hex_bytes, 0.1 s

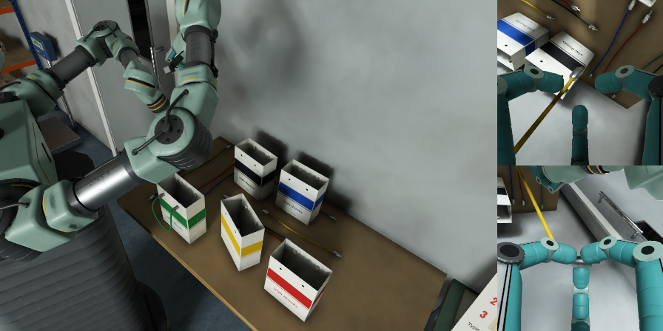R -140 403 810, -22 82 54, -43 -57 69, 10, tips 0 -13 132, 11 3 131, -13 8 133. L -151 645 800, 50 87 5, -85 50 -18, 36, tips 0 25 133, 23 -13 133, -23 -13 133. Base. Camera 1801, 4 68 73, 100 -6 0

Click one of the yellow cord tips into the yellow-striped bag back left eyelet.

800800800800800800FFF8008008008008008008008008007FC7E78758067D97FACE28008008007ED810800813817801800800800
